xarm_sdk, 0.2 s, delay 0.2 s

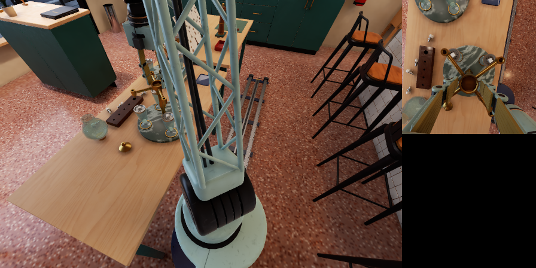R 459 -410 276, 0 0 -100, -100 -3 0, 67. Base. Camera 9 140 727, 24 -58 -78, -93 -38 0
arm.set_servo_cartesian([459.4, -409.8, 275.8, -180.0, -0.1, -88.4])
arm.set_gripper_position(322)
base.move(0.0, 0.0, 0.0)

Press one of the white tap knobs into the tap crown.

arm.set_servo_cartesian([496.9, -404.4, 304.4, -180.5, 0.5, -84.5])
arm.set_gripper_position(194)
base.move(0.0, -0.1, 0.0)
